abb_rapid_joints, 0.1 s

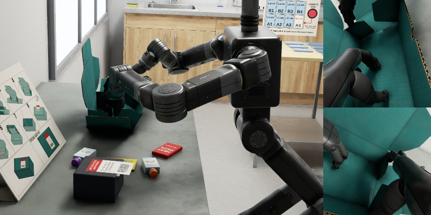R joints 60 40 -57 127 35 -93 76, 459 -107 916, 7 18 -98, 99 -8 6, 96, tips 15 -36 106, 21 130 107, 5 132 107, -13 131 104, -31 125 83. L joints 77 36 -79 98 82 -56 -10, 485 40 867, 0 0 -100, -36 93 0, 53, tips 15 -13 124, 24 -81 125, 6 -81 125, -10 -40 66, -22 -39 60. Torso joints 252. Base. Camera 332 1827 1490, -1 -95 -30, -100 -1 4
T_ROB_R: MoveAbsJ [59.7,39.6,-57.1,126.8,35.3,-92.9,75.8], vmax, fine, tool0;
T_ROB_R: g_MoveTo 96.0;
T_ROB_R: Set_thumb [15.2,-36.2,106.2];
T_ROB_R: Set_index [20.9,129.6,107.2];
T_ROB_R: Set_middle [4.6,131.9,107.1];
T_ROB_R: Set_ring [-12.6,130.5,104.2];
T_ROB_R: Set_little [-30.9,125.4,82.9];
T_ROB_L: MoveAbsJ [77.1,35.5,-78.8,98.3,81.9,-56.2,-9.5], vmax, fine, tool0;
T_ROB_L: g_MoveTo 53.2;
T_ROB_L: Set_thumb [15.2,-13.0,124.1];
T_ROB_L: Set_index [23.8,-80.9,125.2];
T_ROB_L: Set_middle [6.5,-81.3,125.0];
T_ROB_L: Set_ring [-9.7,-40.3,65.9];
T_ROB_L: Set_little [-21.5,-39.2,59.7];
Set_torso [252.3];
Set_base [0.0,0.0,0.0];

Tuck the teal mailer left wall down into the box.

T_ROB_R: MoveAbsJ [58.7,39.9,-57.7,127.4,32.9,-91.8,76.3], vmax, fine, tool0;
T_ROB_R: Set_thumb [15.5,-36.6,105.9];
T_ROB_R: Set_index [20.6,129.7,106.8];
T_ROB_R: Set_middle [3.6,126.8,110.1];
T_ROB_R: Set_ring [-12.6,130.7,104.1];
T_ROB_R: Set_little [-30.8,125.5,82.8];
T_ROB_L: MoveAbsJ [76.4,35.2,-79.5,97.7,81.5,-56.0,-10.1], vmax, fine, tool0;
T_ROB_L: g_MoveTo 54.4;
T_ROB_L: Set_thumb [13.1,-15.0,124.1];
T_ROB_L: Set_index [24.4,-84.1,125.8];
T_ROB_L: Set_middle [7.2,-85.1,126.1];
T_ROB_L: Set_ring [-9.8,-40.3,66.0];
T_ROB_L: Set_little [-20.5,-39.2,58.9];
